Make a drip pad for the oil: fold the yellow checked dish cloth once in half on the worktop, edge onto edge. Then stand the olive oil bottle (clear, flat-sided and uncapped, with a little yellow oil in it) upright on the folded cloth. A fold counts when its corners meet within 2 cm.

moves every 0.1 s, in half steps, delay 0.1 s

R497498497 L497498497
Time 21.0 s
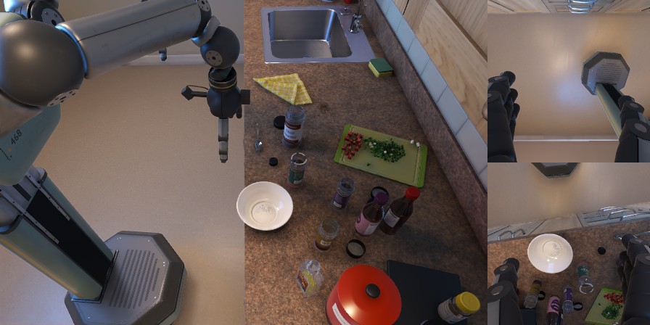C551 R488641390500600500508500600126t500425645i523574647m500574647r477574647e436554335 L438635488500600500491500400126t500576645i523426647m500426647r477426647e368540504

L499498498
L503498497501500498500
L513496497499498496500
L522494496498498491500
L532494496496496486500e505524518
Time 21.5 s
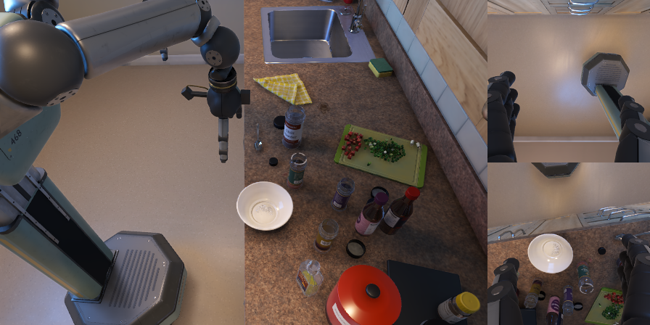C551 R488641389500600500508500600126t500425645i523574647m500574647r477574647e436554335 L439635488501600500492500400126t500576645i523426647m500426647r477426647e368540504

L543492495494494484500e510530524
L553488496495494482500e514532525
L562484494493492479500e514534525
L568482494490490476500e515542527
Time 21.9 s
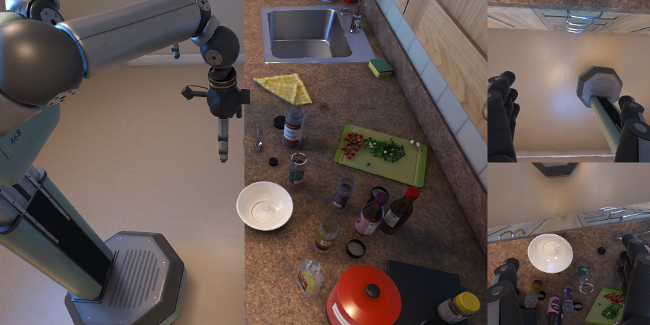C551 R488641390500600500508500600126t500425645i523574647m500574647r477574647e436554335 L450633487513599497495497400126t500576645i523426647m500426647r477426647e369546509

L576476494489486474500e515548529
L580470495487484472500e517552530
L585466499484482469500e517558530
L589460502482478468500e521566531
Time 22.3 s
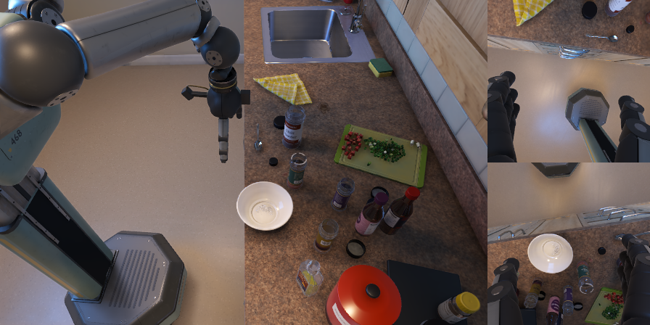C551 R488641389500600500508500600126t500425645i523574647m500574647r477574647e436554335 L467628486531594490503488401126t500576645i523426647m500426647r477426647e372555515

L590456506478476467500e525572528
L592452511476474466500e526576526
L590448519472470467500e527580522
L588448527467466468500e533586517
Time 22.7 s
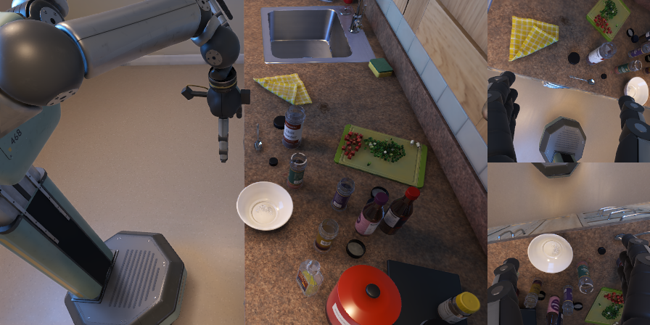C551 R488641390500600500508500600126t500425645i523574647m500574647r477574647e436554335 L488619488555582483516470406126t500576645i523426647m500426647r477426647e377570521

L583448536465464469500e534590514
L576456546461462470500e537594510
L570464555458460474500e537594502
L566472560455458477500e540596492
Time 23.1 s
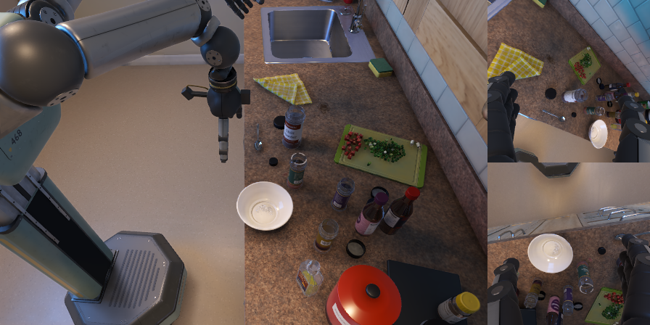C551 R488641390500600500508500600126t500425645i523574647m500574647r477574647e436554335 L505609495574564481527445421126t500576645i523426647m500426647r477426647e384589523

L559488571452456480500e543598487
L552506575449454484500e541598480
L546522573446454487500e543596473
L544534566443458490500e546596463
